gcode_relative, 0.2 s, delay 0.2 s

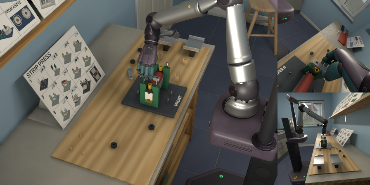R 457 -22 193, 0 3 -100, -14 99 3, 14, tips 14 32 124, 21 61 125, 4 60 125, -12 57 122, -28 59 109. Base. Camera 15 1202 1237, 28 -70 -66, -93 -38 0

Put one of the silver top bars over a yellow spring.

G91 G1 X-0.2 Y0.3 Z-1.1 A-1.4 B0.6 C-0.8 S0.5
M100 (middle) -0.3 -1.3 0.0
M100 (little) 0.1 -0.9 0.0
